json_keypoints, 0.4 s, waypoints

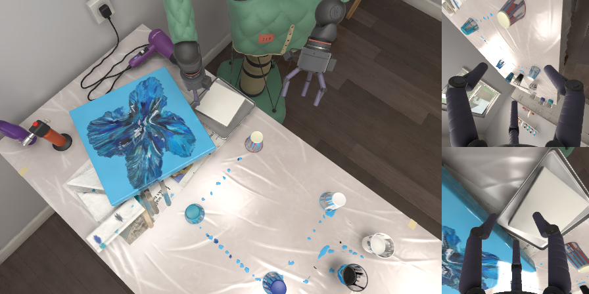R 411 -341 81, -2 7 -100, -43 90 7, 70. L 548 -19 231, 66 -24 -71, -56 47 -68, 100. Camera 926 -312 926, -33 4 -94, 9 100 1
{"right": {"points": [413.9, -349.1, 200.2, 430.4, -381.4, 77.2, 391.6, -300.4, 83.8]}, "left": {"points": [467.9, 9.2, 316.0, 514.2, 9.4, 190.0, 581.2, -47.6, 271.8]}}

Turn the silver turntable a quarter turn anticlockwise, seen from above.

{"right": {"points": [414.8, -354.6, 181.9, 430.8, -387.8, 59.2, 391.5, -307.0, 65.3]}, "left": {"points": [468.0, 9.3, 316.1, 514.2, 9.4, 190.1, 581.3, -47.5, 271.8]}}
